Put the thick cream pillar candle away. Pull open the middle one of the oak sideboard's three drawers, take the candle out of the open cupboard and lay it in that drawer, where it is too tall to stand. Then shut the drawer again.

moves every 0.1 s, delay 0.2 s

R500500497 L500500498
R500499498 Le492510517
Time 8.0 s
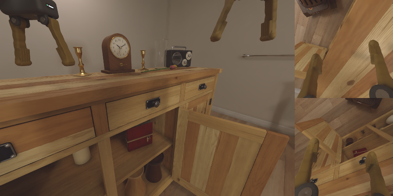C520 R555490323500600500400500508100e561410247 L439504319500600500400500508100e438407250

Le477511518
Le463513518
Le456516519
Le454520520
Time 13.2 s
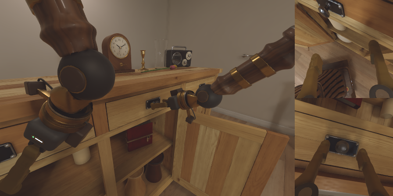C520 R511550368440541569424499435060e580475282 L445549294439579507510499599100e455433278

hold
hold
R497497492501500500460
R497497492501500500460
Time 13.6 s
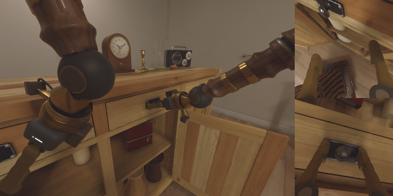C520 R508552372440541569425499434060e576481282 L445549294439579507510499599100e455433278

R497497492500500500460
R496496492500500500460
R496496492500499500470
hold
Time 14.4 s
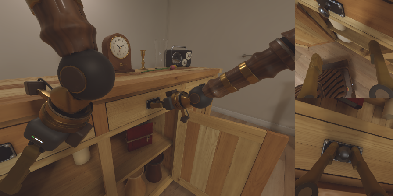C520 R509552372440541569425500434026e576481282 L445549294439579507510499599100e455433278

R537497447500500500500
R539498446
R540498447
R540498447500500500500
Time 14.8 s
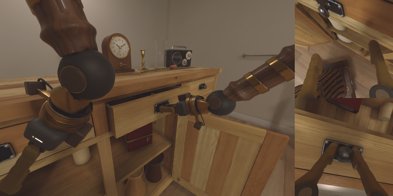C520 R519552359440540569424500435026e585474279 L445549294439579507510499600100e454433278

R541498446
R541499447
R541499447
R541499447
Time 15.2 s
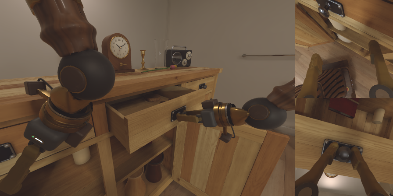C520 R534552343440540569424500435026e600469272 L445549294439579507510499600100e454433278

R539499449
R534499455
R527499463500500500536
R517499475
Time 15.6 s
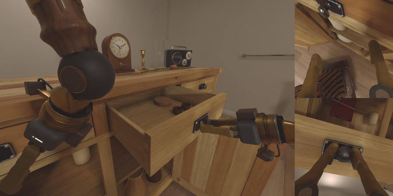C520 R547552326440540569424500435026e614467261 L445549294439579507510499600100e454433278

hold
hold
hold
hold
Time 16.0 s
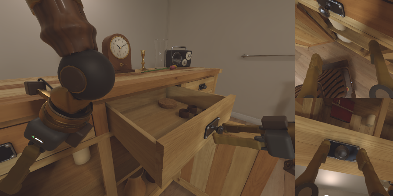C520 R553552319440540569424500435062e621467253 L445549294439579507510499600100e454434278

R501499497500500500538
R507499490
R514499481
R519499476
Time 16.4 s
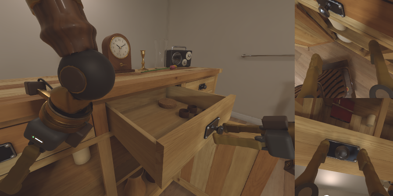C520 R553552319440540569424500435065e621467253 L445549294439579507510499599100e455434278

R518499476
R512499484
Re502505498
hold
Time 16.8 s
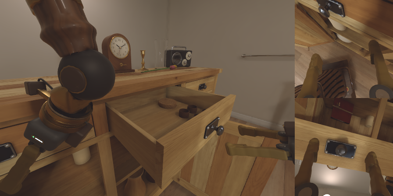C520 R559552312440540569424500435100e626467246 L445549294439579507510499599100e454434278

hold
hold
hold
hold
